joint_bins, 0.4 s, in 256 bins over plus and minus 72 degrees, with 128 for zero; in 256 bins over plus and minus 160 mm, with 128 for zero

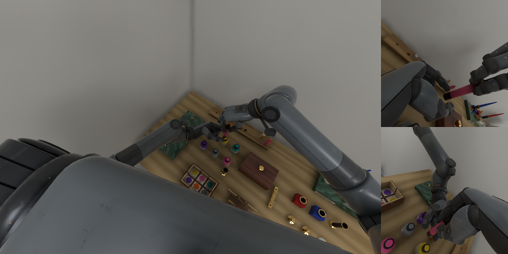R joints 30 43 -44 121 72 -72 -27, 436 -20 212, -2 0 -100, -1 100 0, 6, tips 17 35 123, 24 57 125, 6 58 124, -14 43 57. L joints -5 27 -28 103 100 -35 19, 439 -13 137, -17 -98 -1, -95 16 28, 13, tips 17 -26 123, 25 -66 125, 6 -44 75, -13 -40 67. Torso joints 791. Base. Head 20 60. Camera 113 22 729, 47 17 -87, 34 -94 0

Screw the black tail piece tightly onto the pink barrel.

152 116 120 99 163 95 60 0 128 128 128 128 128 128 128 128 128 128 128 128 128 128 128 128 128 128 128 33 128 128 128 128 128 128 128 128 128 128 128 128 128 128 128 128 128 128
